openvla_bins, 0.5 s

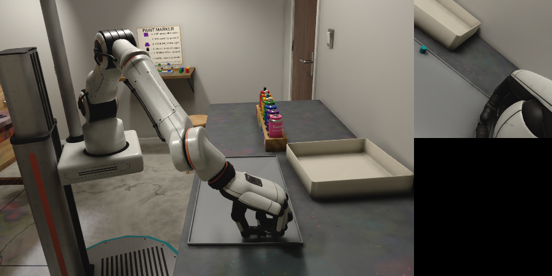R 139 234 785, 15 92 36, 99 -14 -6, 0, tips 25 51 154, 26 80 157, 9 61 96, -14 57 86, -30 57 78. Base. Camera 517, -6 -93 -36

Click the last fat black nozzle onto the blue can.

141 69 184 128 128 128 0 128 128 128 128 127 128 128 130 124 128 130 125 127 129 125 128 128 128
